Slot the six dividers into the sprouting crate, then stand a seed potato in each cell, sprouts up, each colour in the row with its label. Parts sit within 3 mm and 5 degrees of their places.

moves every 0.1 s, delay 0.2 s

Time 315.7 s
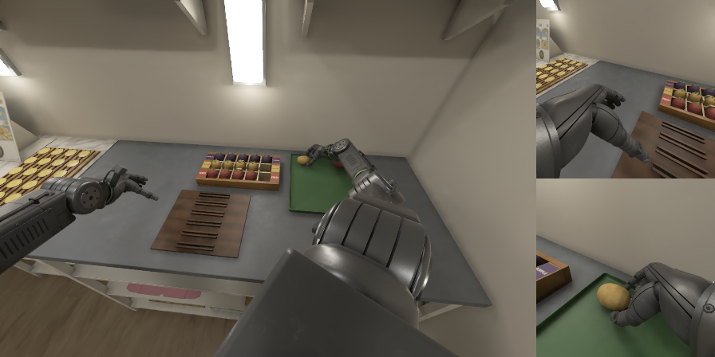C545 R547646428446584507497490599025t513513604i512564605m506536562r491534555l482533550e566593330 L415609352549580535565493424081t513510603i518411604m503410605r489410602l476412586e410554245 E446545

Ri501496500
Rt501508499i501491499m500500498r500500498l500501498
Rt501513498i501485497m500500497l500500498
Rt501514497r500500497l501500498
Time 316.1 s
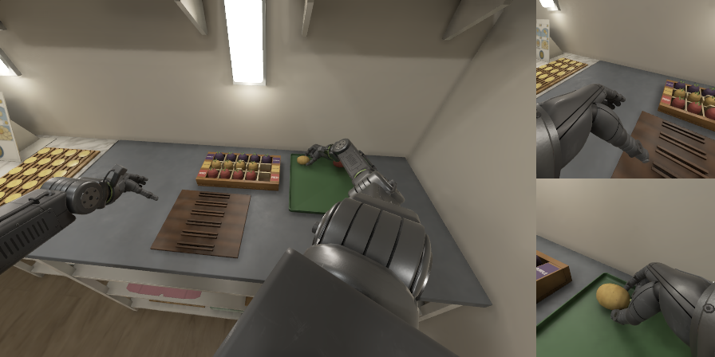C545 R547646428446584507497490599022t512515605i513563606m506536562r491534555l482533550e566593330 L415609352549580535565494424081t513510603i518411604m503410605r489410602l476412586e410554245 E446545

Rt501516497i502484496m500500497l501500498
Rm500500497r500500498
Rr500500498l500500498
R500494498m500500497r500500498l500500498
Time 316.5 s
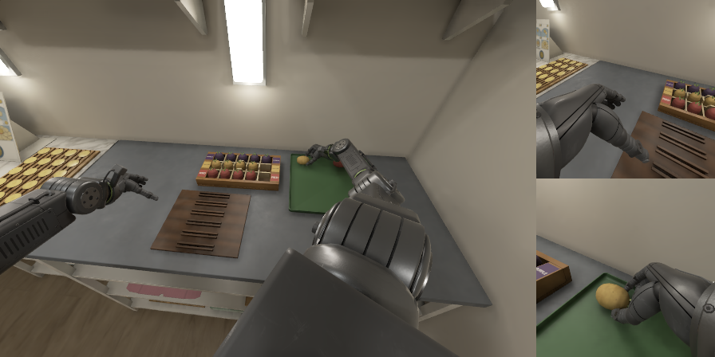C545 R547646428446584507497490599020t513516604i512561605m506536558r492534552l483533547e566593330 L415609352549580535565493424081t513510603i518411604m503410605r489410602l476412586e410554245 E446545

R500485498
R498471497503498499500m500500498r500500498l500500498
R494457495507494497500
R486453491515487493500m500501498r500501498l500501499
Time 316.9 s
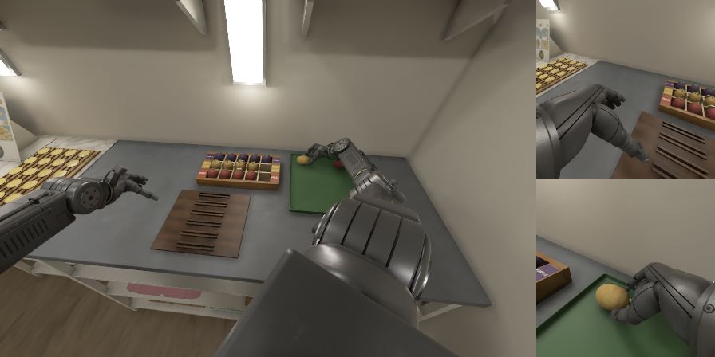C545 R547643428446584507497490599020t512516605i513561605m506536555r492534550l482533545e569592329 L415609352549580535565493424081t513510603i518411604m503410605r489410602l476412586e410554245 E446545

R477460487523479489500t502517496i502483496l500501499
R471472484529473486500t502519495i503481495
R468481484532469484500t502520495i503480494r500501499l500501499e498516488
R468486483533468484500
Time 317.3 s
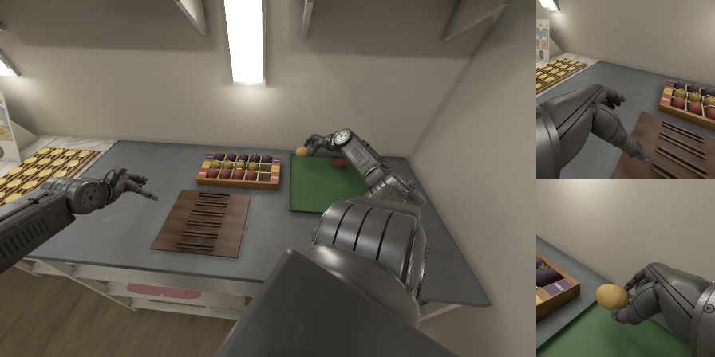C545 R540629426454587517474469592020t513516604i513561605m506537553r492535548l482534543e575592324 L415609352549580536565494424081t513510603i518411604m503410605r489410602l476412586e410555246 E446545

R468488483533468484500
R468489483533469484500r500501499
R468489483533469484500
R468490483533468484500
